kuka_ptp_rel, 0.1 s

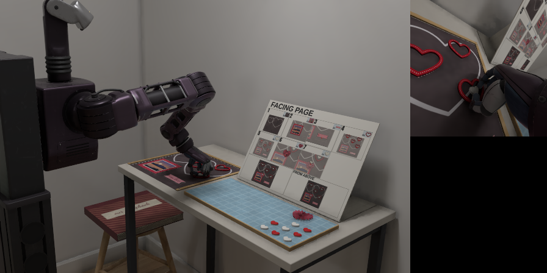R joints 100 9 -132 96 68 -77 141, 519 -60 2, 1 -2 -100, 68 -73 2, 7, tips 15 25 90, 16 52 92, 5 38 54, -8 36 48, -18 35 43. Torso joints 597. Base. Camera -481 -1122 564, 67 69 -27, 72 -69 1

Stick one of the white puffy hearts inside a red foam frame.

PTP_REL {A1 -0.12, A2 0.09, A3 -0.10, A4 0.03, A5 -0.18, A6 0.08, A7 0.08}
GRIP(0.0)
